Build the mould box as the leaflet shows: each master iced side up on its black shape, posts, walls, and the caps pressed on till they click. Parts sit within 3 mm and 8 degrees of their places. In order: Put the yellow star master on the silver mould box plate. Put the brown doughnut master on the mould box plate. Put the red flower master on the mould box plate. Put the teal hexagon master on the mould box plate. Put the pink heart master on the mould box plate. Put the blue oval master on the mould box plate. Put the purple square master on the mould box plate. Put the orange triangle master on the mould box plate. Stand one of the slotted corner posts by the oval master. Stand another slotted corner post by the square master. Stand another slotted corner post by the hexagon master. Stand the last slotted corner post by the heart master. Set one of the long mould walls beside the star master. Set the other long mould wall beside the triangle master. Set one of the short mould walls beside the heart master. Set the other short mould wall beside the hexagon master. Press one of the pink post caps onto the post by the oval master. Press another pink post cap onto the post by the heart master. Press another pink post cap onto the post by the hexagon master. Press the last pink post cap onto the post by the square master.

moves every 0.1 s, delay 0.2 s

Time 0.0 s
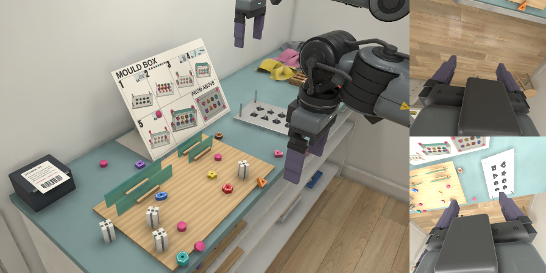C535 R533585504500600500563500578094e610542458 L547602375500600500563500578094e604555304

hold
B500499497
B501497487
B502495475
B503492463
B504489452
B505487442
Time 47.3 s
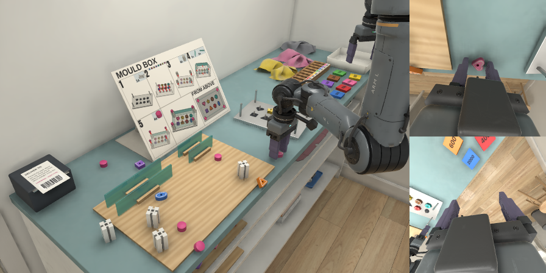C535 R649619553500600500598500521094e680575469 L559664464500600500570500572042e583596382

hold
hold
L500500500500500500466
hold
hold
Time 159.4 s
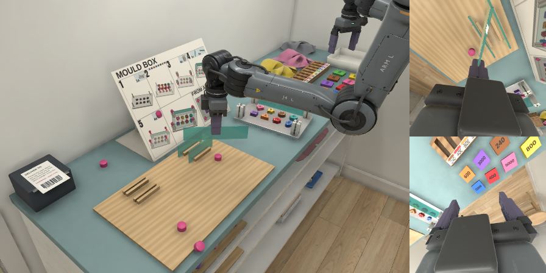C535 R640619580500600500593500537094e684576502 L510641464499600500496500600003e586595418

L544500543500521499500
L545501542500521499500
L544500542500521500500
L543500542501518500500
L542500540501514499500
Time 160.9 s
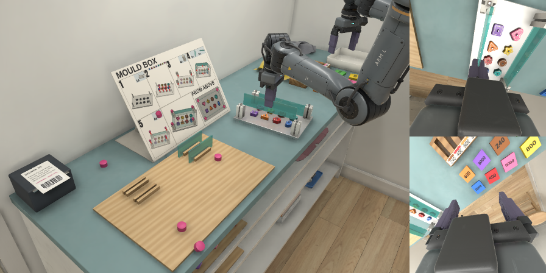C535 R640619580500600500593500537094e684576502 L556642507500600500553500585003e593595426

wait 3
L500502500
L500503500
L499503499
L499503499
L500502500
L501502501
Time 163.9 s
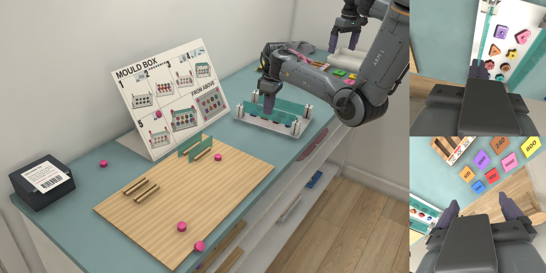C535 R640619580500600500593500537094e684576502 L556650506500600499553500585003e591595424

L500509500
L500504501
hold
L501501500
hold
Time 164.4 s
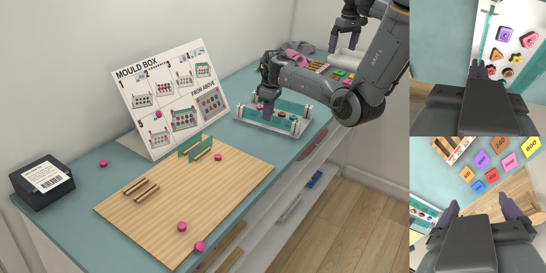C535 R640619580500600500593500537094e684576502 L556656507500600500553500585003e589595424

hold
L500501500500500500514
L500501500500500500507
hold
hold
hold
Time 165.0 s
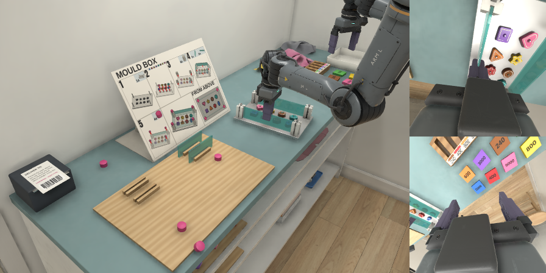C535 R640619580500600500593500537094e684576502 L556656507500600500553500585008e589595424

hold
hold
hold
L500495500
L500489499500500500508
L499479499500499500500
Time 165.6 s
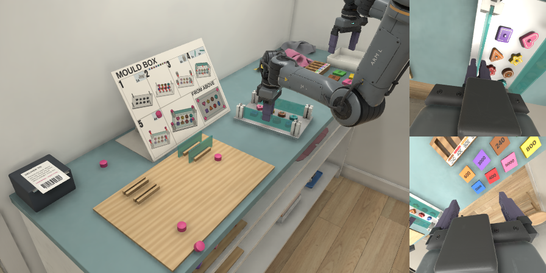C535 R640619580500600500593500537094e684576502 L556655507500600500553500585010e590595424

L496472497500496500500
L486476491500488500500
L476485483500479500500
L465492474500469500500
L457498468500461500500
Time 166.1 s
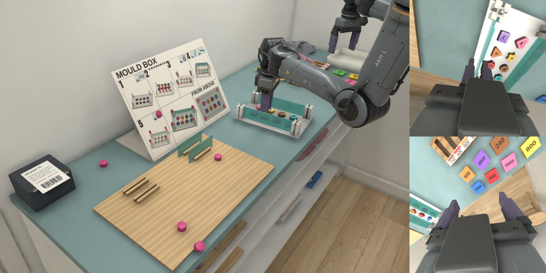C535 R640619580500600500593500537094e684576502 L550644502500600500537500593018e592595423

L454500465500457500500
L453500465500457500500
L452500465499457500500
L452500466499458501500
L452500466499464501500
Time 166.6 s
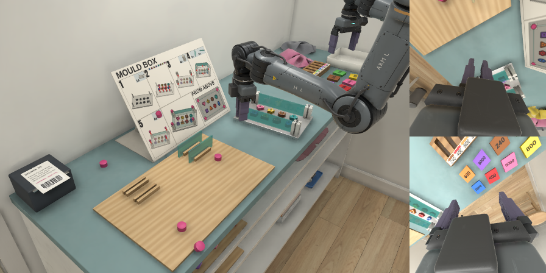C535 R640619580500600500593500537094e684576502 L525643484501600500458500591018e587595419

L453500466500471501500
L459499470500482501500
L467500475500492500500
L480500485
L490500493
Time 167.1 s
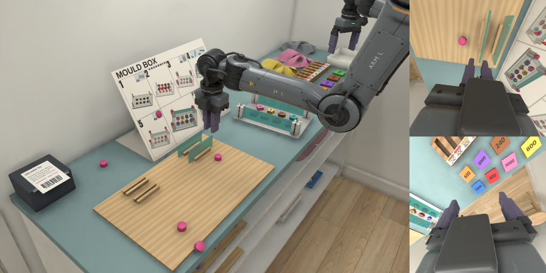C535 R640619580500600500593500537094e684576502 L503643468500600500423500563018e579594419

L497501497
L499502499
L500503500
hold
hold
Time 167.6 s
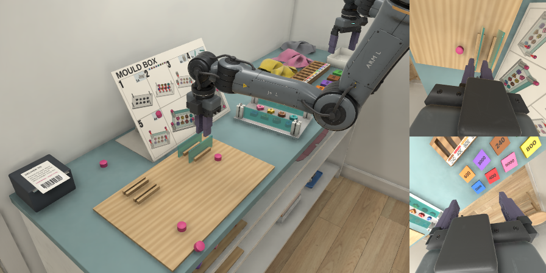C535 R640619580500600500593500537094e684576502 L498644465500600500422500563018e576593419

hold
L500501500
hold
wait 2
L500502500
L500506500
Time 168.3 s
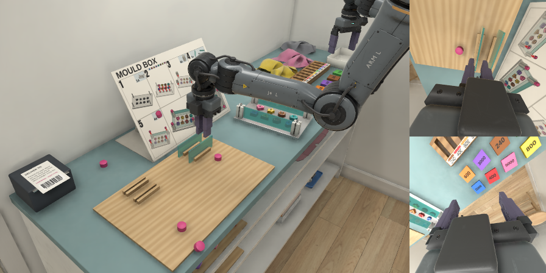C535 R640619580500600500593500537094e684576502 L498644465500600500422500563018e576593419

L500513500
L500519500
L501522500
L501522500
L500515500
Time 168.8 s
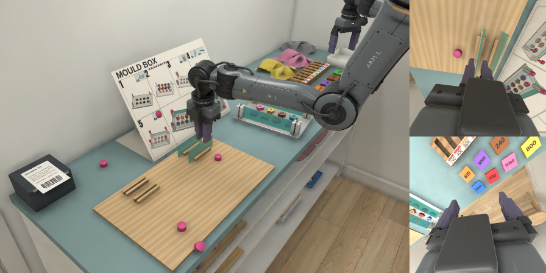C535 R640619580500600500593500537094e684576502 L498652465500600500422500563018e577593420

L499507500500500501482
L499503500
hold
hold
hold
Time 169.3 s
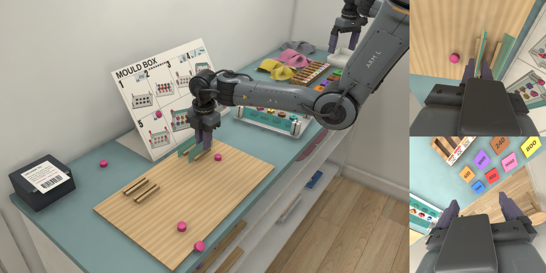C535 R640619580500600500593500537094e684576502 L498657465500600500422500563018e577593420

hold
hold
hold
L500495500
L501489501
L503477505
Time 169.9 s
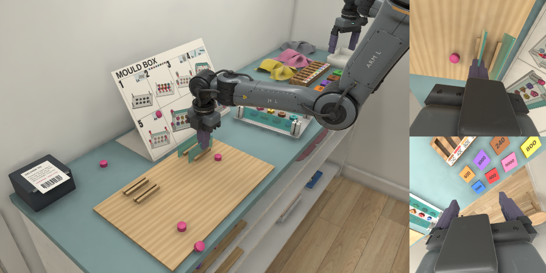C535 R640619580500600500593500537094e684576502 L498657465500600500422500563003e577593420

L506466511500499500500
L514465524
L522471537499498499500
L528483546
L531494550500498500500
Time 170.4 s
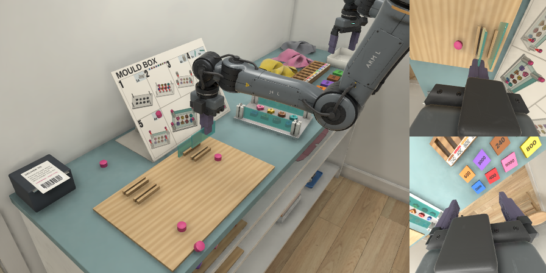C535 R639619580500600500593500537094e684576502 L502643470499600500422499562003e577593420

L533499552501497500500
L532500553
L532500553500498500500
L532500552500497500500
L532500552
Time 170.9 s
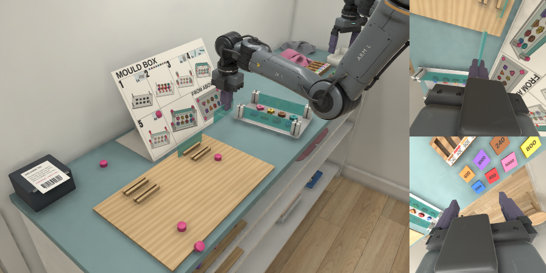C535 R640619580500600500593500537094e684576502 L521639501500600500419500558003e576590432

L532499552501498499500
L531499551
L528500547500499500500
L521501535
L514503523
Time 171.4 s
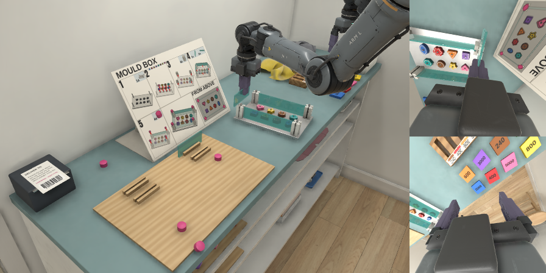C535 R640619580500600500593500537094e684576502 L538639529500600499416501555003e578582451

L507506511501500500500
L503508503
L500507500
L500504500
L500502500
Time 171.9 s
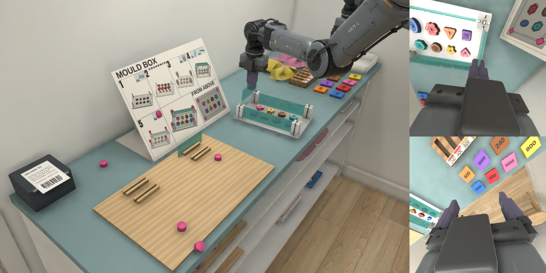C535 R640619580500600500593500537094e684576502 L544642538500600500416500555003e580579456

L500502500
hold
hold
L500500500
hold
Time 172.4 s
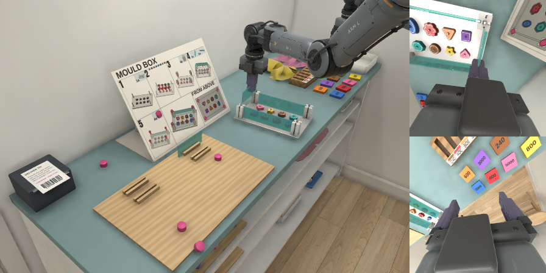C535 R640619580500600500593500537094e684576502 L544643538500600500416500555003e580579457

hold
L500501499
L500502499
L500502499
L500502500
hold
L500501501
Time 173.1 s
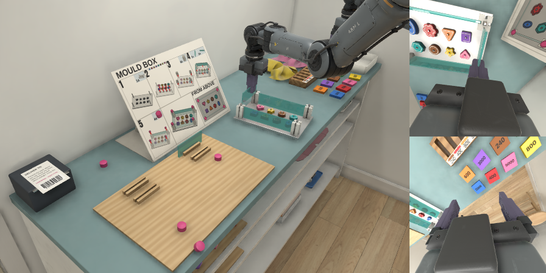C535 R640619580500600500593500537094e684576502 L544644538500600500416500555003e580579456

hold
L500502500
L499502500
hold
hold
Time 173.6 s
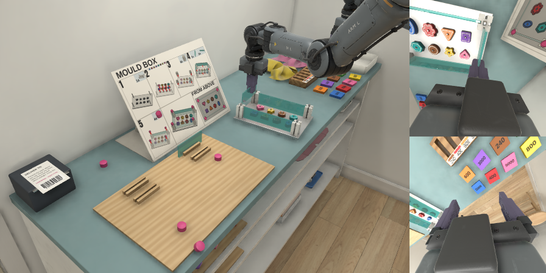C535 R640619580500600500593500537094e684576502 L544644538500600499416500555003e580578457

L499502500501500500500
L500502500
L501503499
L501504499
L501504499
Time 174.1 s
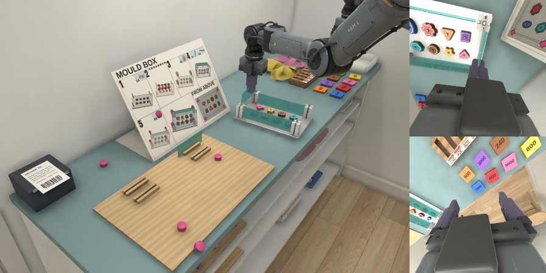C535 R640619580500600500593500537094e684576502 L544644538499600499416500554003e580578457

L501504499
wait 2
L501502499
L501501498
L502500498
hold
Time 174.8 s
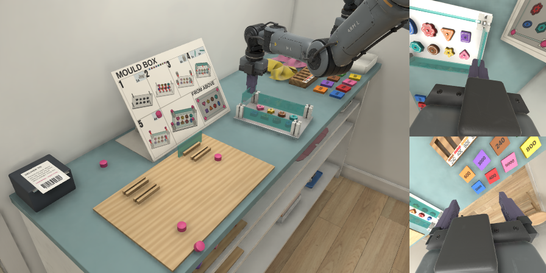C535 R640619580500600500593500537094e684576502 L544644538499600499416500555003e580579457

hold
L501500500
hold
L500500501
L499500501
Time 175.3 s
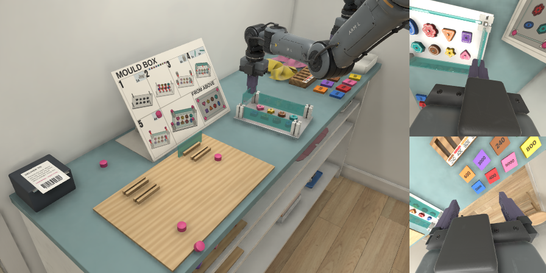C535 R639619580500600500593500537094e684576502 L544644537500600500416500554003e581579456

hold
L498500501
L498500501
L498500501
hold
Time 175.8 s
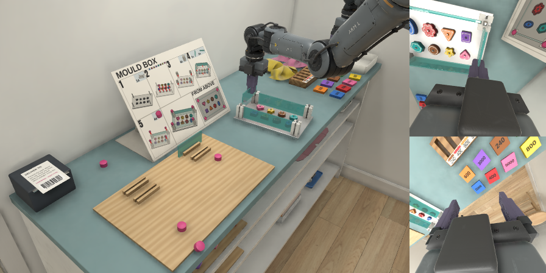C535 R640619580500600500593500537094e684576502 L544644538500600500416500555003e580579457

L500501500
hold
L501502499
L502502499
hold
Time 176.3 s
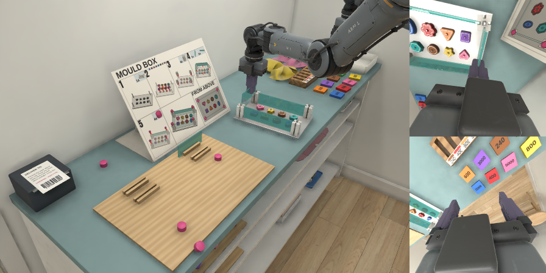C535 R640619580500600500593500537094e684576502 L544645538500600500416500554003e580579457

hold
hold
L500502500
L500504500
L500507500
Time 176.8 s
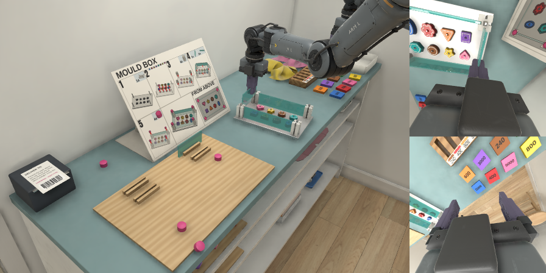C535 R640619580500600500593500537094e684576502 L544646538500600500416500555003e581579457

L500511500
L500514500500499500500
L499515500e498499501
L499515500
L499513500
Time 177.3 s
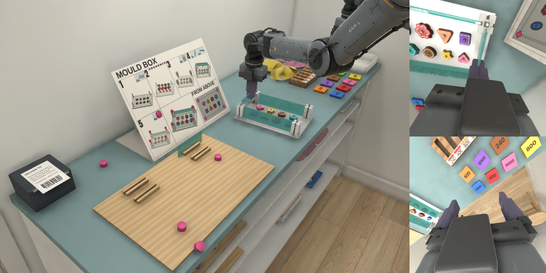C535 R640619580500600500593500537094e684576502 L544651538500600500416500554003e581578458

L500508501
L500504500
hold
hold
L500501499500499500514
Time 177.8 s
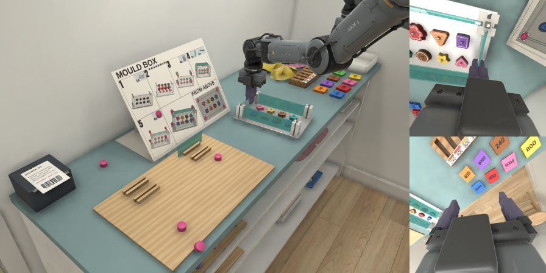C535 R640619580500600500593500537094e684576502 L544656538500600500416500554003e580577459

L500501499500499500507
hold
hold
hold
hold
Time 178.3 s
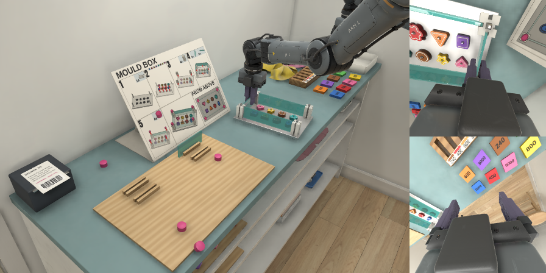C535 R640619580500600500593500537094e684576502 L544656537500600500415500553015e580578458

hold
hold
L500494501
L499487500500500500508
L496477495499501500500
L492470489
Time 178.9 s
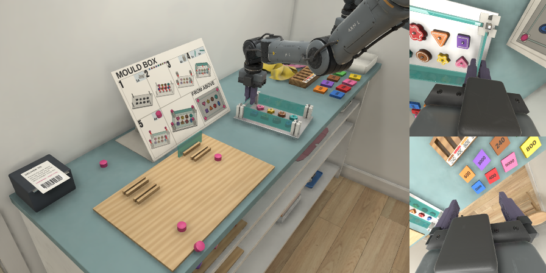C535 R640619580500600500593500537094e684576502 L544654538500600500415500553010e580578458

L481477477500501500500
L471488464500502500500
L464496454500503500500
L460499450500503500500
L459501449499503499500
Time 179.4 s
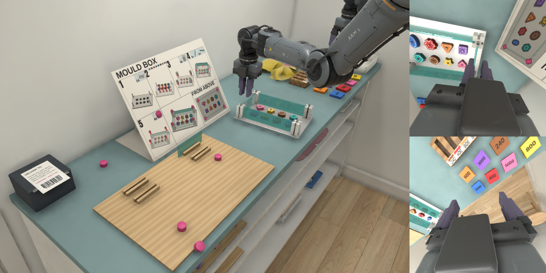C535 R640619580500600500593500537094e684576502 L534643525500600500417499555018e577585445

L459501450499503500500
L459500450500503500500
L460500450500503500500
L459500450500502500500
L460500451499502500500
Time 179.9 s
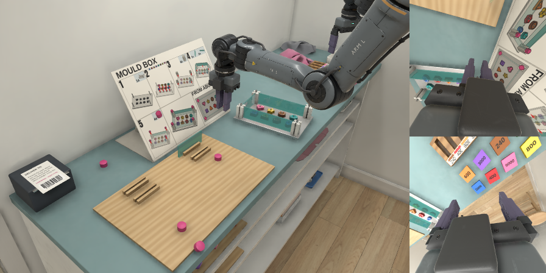C535 R640619580500600500593500537094e684576502 L513643500500600500420500560018e574589433

L464500455
L470500462500501500500
L480500476
L490500488
L496501496
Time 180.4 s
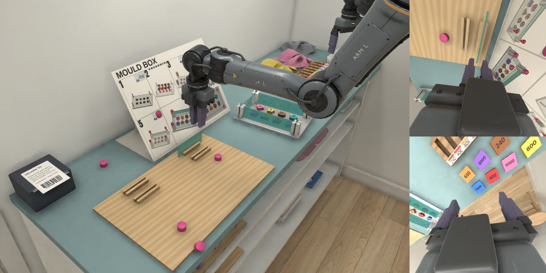C535 R640619580500600500593500537094e684576502 L491643474500600500422500563018e568589426

L499503499
hold
L500501501
L500501500
L500501500
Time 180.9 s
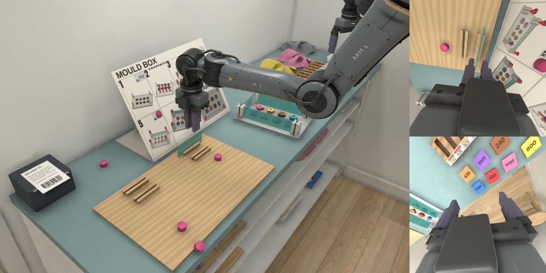C535 R640619580500600500593500537094e684576502 L490644472500600500422500563018e567589425

hold
hold
hold
L500502500
L500506500
L500513499
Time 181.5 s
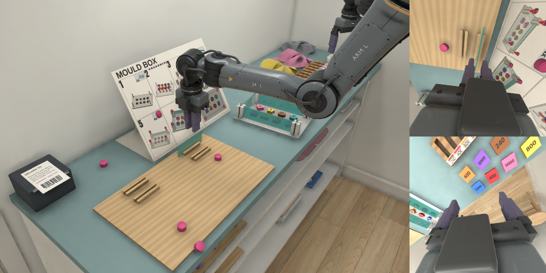C535 R640619580500600500593500537094e684576502 L490645472500600500422500563018e567589426

L500520499
L500522500
L500521501
L500515500500500501500
L500508500500500501482
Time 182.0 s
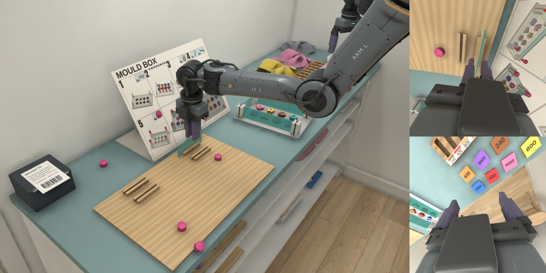C535 R640619580500600500593500537094e684576502 L490655472501600500422500563018e567589427

hold
hold
L500500500
hold
hold
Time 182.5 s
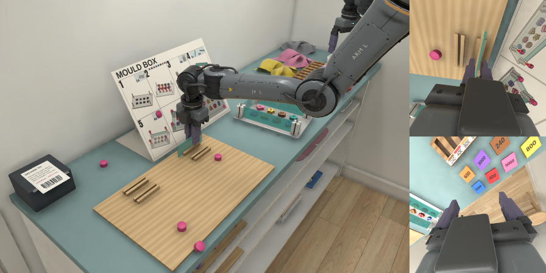C535 R640619580500600500593500537094e684576502 L490657472500600500422500563004e567589427

hold
hold
L500495500
L501488500
L507474502
L515463506500499500500
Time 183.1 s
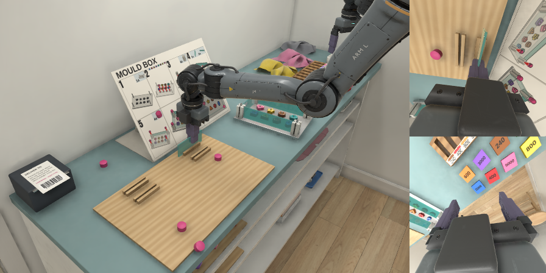C535 R640619580500600500593500537094e684576502 L490655472500600500422500563003e567589427

L530465512
L544474517499498499500
L555486521499498499500e527509490
L560495523500498499500e529508490
L561500523500497499500e525507488
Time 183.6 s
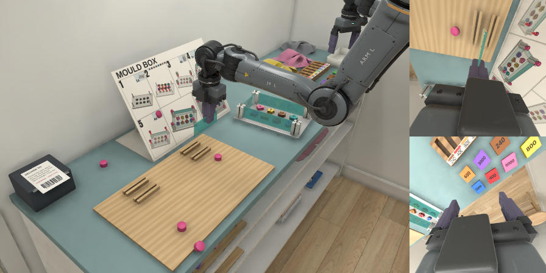C535 R640619580500600500593500537094e684576502 L509639479499600500420500561003e578593421

L561501523e521505488
L560500523500498500500
L560500523500497500500
L560501523
L560501523500498499500
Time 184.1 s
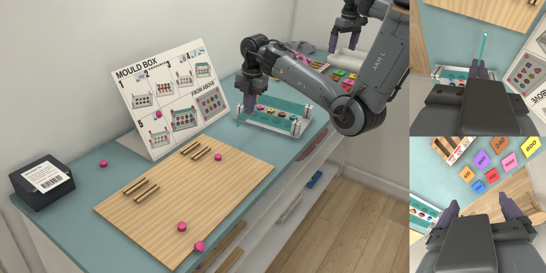C535 R640619580500600500593500537094e684576502 L542639491499600499418499557003e587596414

L560500524501498499500
L560499523501498499500
L558500522500498499500
L554500521
L543501517
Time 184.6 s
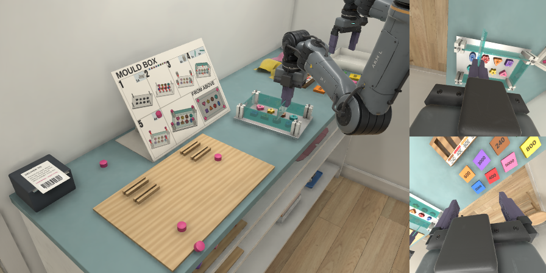C535 R640619580500600500593500537094e684576502 L572639503500600500416500554003e589596415

L529503511
L514506505500500500500
L505508502
L501506501
L500504500
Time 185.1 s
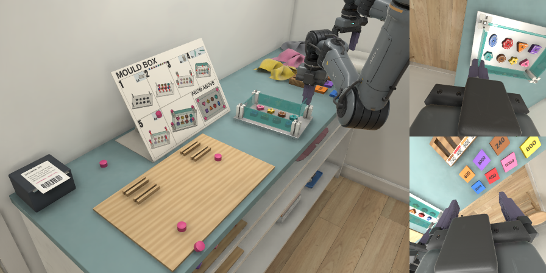C535 R640619580500600500593500537094e684576502 L590641509500600499415500553003e592596420

hold
L499502500
hold
hold
L500500500
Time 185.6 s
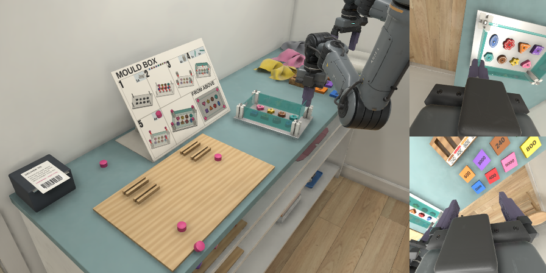C535 R640619580500600500593500537094e684576502 L590643509500600500415500553003e592596420

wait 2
L500501499
L500502499500501500500
L500503499
L501503500
L501502500
L500501500
L499501500
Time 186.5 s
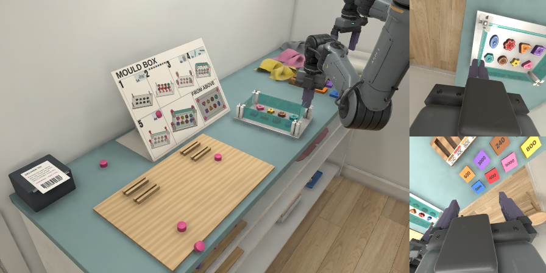C535 R640619580500600500593500537094e684576502 L590644509500600500416500554003e593596420

hold
L499500501
L499500501
hold
hold
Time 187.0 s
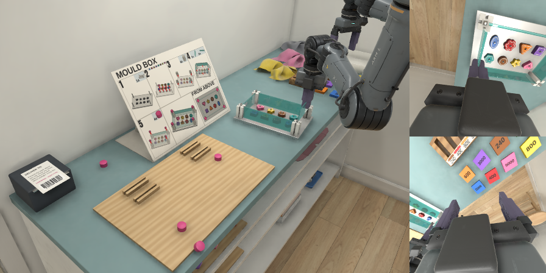C535 R640619580500600500593500537094e684576502 L589644509500600500416500554003e593596420

L500501500
hold
L501502499
hold
L501501500
hold
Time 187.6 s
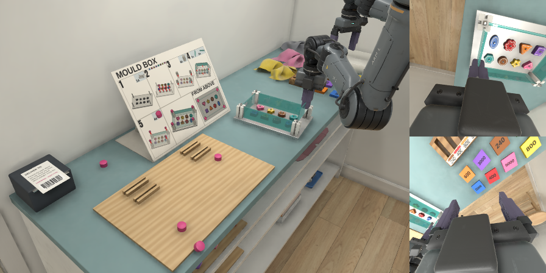C535 R640619580500600500593500537094e684576502 L590645509500600500416500554003e593596420

L500500500
hold
hold
hold
L500501500
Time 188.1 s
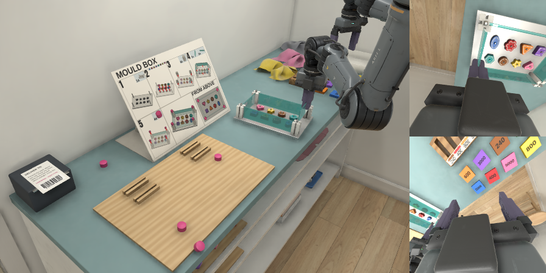C535 R640619580500600500593500537094e684576502 L590645509500600500416500554003e593596420

L500503500
L500508500
L500512500
L500514500
L500515500
L500514500501499500500
